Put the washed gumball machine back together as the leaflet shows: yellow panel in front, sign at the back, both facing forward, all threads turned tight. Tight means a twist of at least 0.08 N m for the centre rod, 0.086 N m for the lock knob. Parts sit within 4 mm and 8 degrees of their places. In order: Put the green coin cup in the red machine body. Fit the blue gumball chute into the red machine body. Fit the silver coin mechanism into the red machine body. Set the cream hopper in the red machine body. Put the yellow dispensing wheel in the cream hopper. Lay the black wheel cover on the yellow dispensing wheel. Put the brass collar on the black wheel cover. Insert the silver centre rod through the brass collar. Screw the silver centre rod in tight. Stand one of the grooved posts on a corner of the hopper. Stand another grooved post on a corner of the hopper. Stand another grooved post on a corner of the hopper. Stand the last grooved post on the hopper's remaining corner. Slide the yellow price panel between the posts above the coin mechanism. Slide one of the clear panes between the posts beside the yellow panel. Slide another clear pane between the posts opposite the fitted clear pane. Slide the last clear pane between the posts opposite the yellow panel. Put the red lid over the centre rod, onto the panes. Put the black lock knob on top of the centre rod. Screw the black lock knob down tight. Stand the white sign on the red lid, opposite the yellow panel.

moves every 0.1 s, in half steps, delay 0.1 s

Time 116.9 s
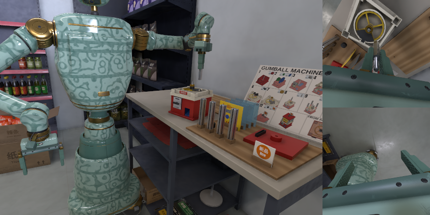C517 R397615404500600501415501448110e332532420 L554523492501600499544501590015e546490562

L457502485502474502500
L475510493502484502500
L490506497
hold
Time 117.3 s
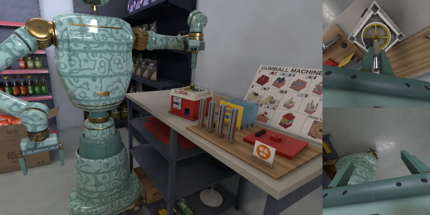C517 R397615404500600501415501448110e332532420 L546523489500600500529500596015e547491558

hold
hold
L500502500
L500506502
L498508502498500500500
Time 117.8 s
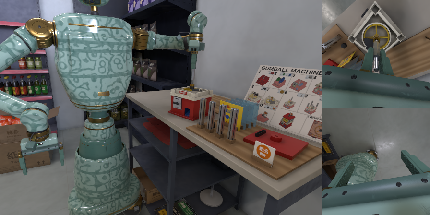C517 R397615404500600501415501448110e332532420 L546523489500600500529500596015e547491558

L498510502
L500510502
L500510502
L500510500
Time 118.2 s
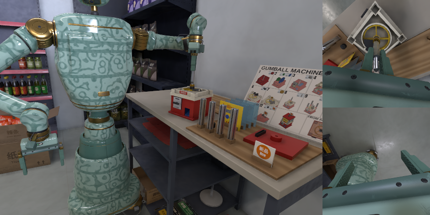C517 R397615404500600501415501448110e332532420 L546526489500600499529501596015e547491559

L500498500
hold
hold
hold
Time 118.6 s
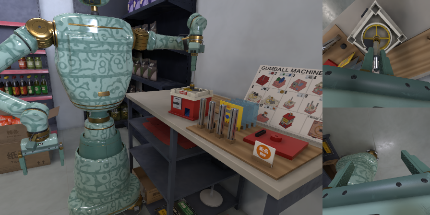C517 R397615404500600501415501448110e332532420 L546526489500600499529501596015e547491559

hold
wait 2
L500498502
L500496502
hold
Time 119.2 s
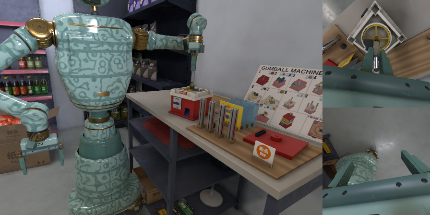C517 R397615404500600501415501448110e332532420 L546526489500600499529501596015e547491559

L502496500502500500500
hold
L500500500
L498506502
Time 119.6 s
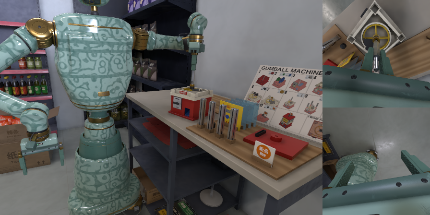C517 R397615404500600501415501448110e332532420 L546525489500600500529500596015e547491558

L498510502
L500510500
L500510500
L500510500
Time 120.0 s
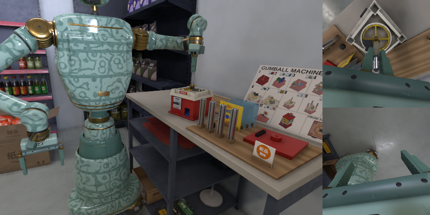C517 R397615404500600501415501448110e332532420 L546527489499600500529500596015e547491559

L500498500
hold
hold
hold
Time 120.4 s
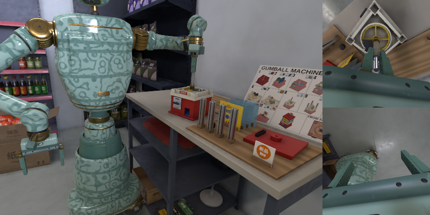C517 R397615404500600501415501448110e332532420 L546528489500600500529500596015e547491559

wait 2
L500498500500500500509
L500498498
L500498498500506500500
L500498498498544500500
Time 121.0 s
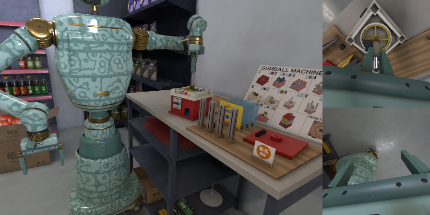C517 R397615404500600501415501448110e332532420 L546528489500600500529500596015e547492559

L500498498498584500500
L500498498498606500500
L500498498498610500500
L500498498500610498500
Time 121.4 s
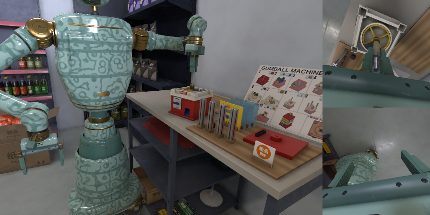C517 R397615404500600501415501448110e332532420 L546528489499600500572500570015e547492559

L500498498500610498500
L500498498498610500500
L500498498498610500500
L498498498500610500500e501520492
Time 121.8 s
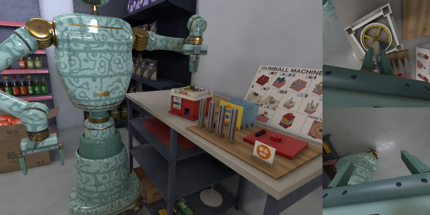C517 R397615404500600501415501448110e332532420 L546528489500600500600500497015e547494559

L498498498500610500500e501514492
L498498498498610500500
L498498498498610500500e500502500
L498498498500610500500
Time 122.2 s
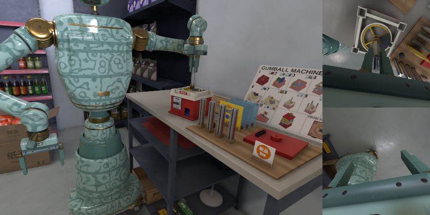C517 R397615404500600501415501448110e332532420 L546528489500600500567500426016e547497558

L498498498500610500500e500500496
L498498498498610500500e500496502
L498498498498610500500e500494502
L498498498500610500500
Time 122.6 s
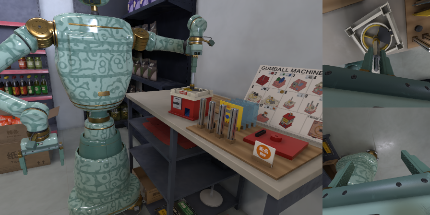C517 R397615404500600501415501448110e332532420 L546528489500600500493500400015e547496558

L498498498500608500500e500500498
L498498500498608500500
L498498500498610500500e500498502
L498498500500610500500
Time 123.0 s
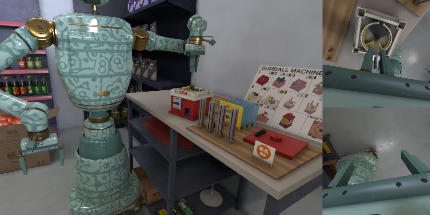C517 R397615404500600501415501448110e332532420 L546528489500600500423500436015e547497557

L498498500500608500500e500500498
L500498500500608500500e500496500
L500498500500610500500
L500498500500610500500
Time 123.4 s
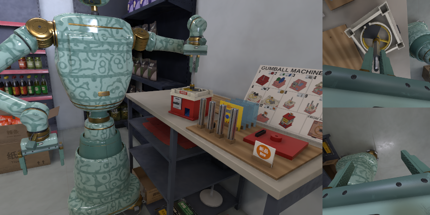C517 R397615404500600501415501448110e332532420 L546528489500600500401500511015e547497557

L500498500498602500500
L500498500498564500500
L500498500500524500500
hold
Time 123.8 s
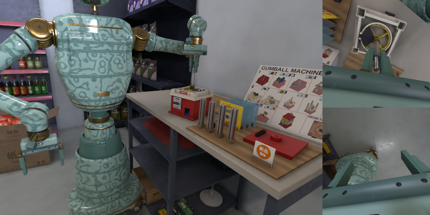C517 R397615404500600501415501448110e332532420 L546528489500600500429500571015e547499557

hold
L500498500500454500510
L500498500500408500500
L500498500500388500500
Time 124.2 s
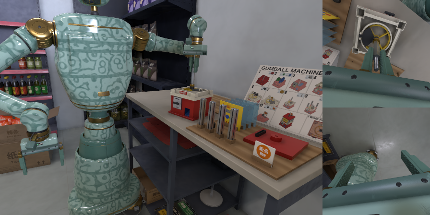C517 R397615404500600501415501448110e332532420 L546528489500600500422500563015e547499557

L500498500500388500500
L500498500500388500500
L500498500500388500500
L498498500500388500500
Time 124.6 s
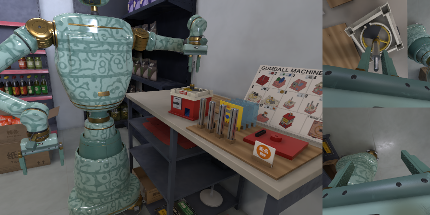C517 R397615404500600501415501448110e332532420 L546528489500600500401500486025e547494558

L498498500500388500500
L500500500500390500500
L500500502500388500500
L500500502500388500500
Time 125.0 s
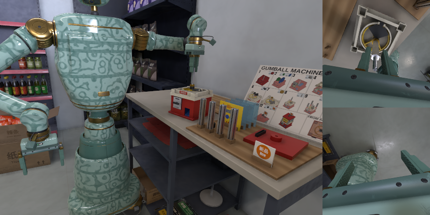C517 R397615404500600501415501448110e332532420 L546527489500600500443500418025e547492559

L500498502500388500500
L500498500500388500500
L500498500500388502500
L498500500500388502500
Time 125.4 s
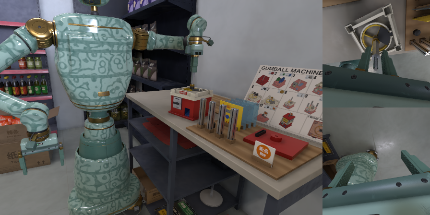C517 R397615404500600501415501448110e332532420 L546527489500600500523500403025e547491559

L498500502500388500500
L500498500500390500500
L500498500500388500500
L500500500500388500500
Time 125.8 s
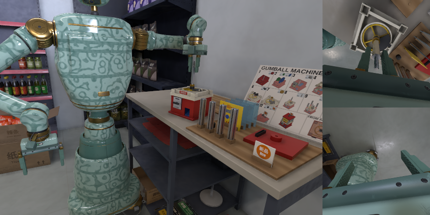C517 R397615404500600501415501448110e332532420 L546527489500600499587500450025e547490560

L500500500500388500500
L500500502500388502500
L500498502500386502500
L500498500500388500500
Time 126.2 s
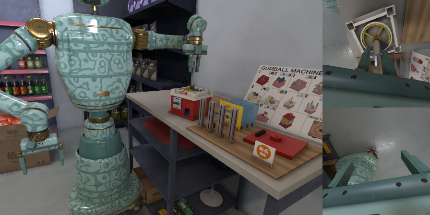C517 R397615404500600501415501448110e332532420 L546528489500600500595500530025e547489560

L498498500500388500500
L498500500500388500500
L500500502500388500500
L500500502500388502500
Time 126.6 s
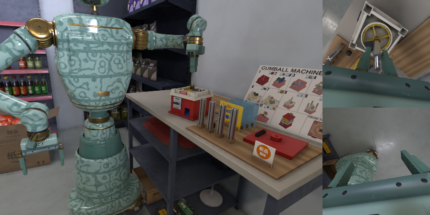C517 R397615404500600501415501448110e332532420 L546527489500600500542500591025e547488560

L500498500500396502500
L498498500500434500500
hold
L500500500500496500500
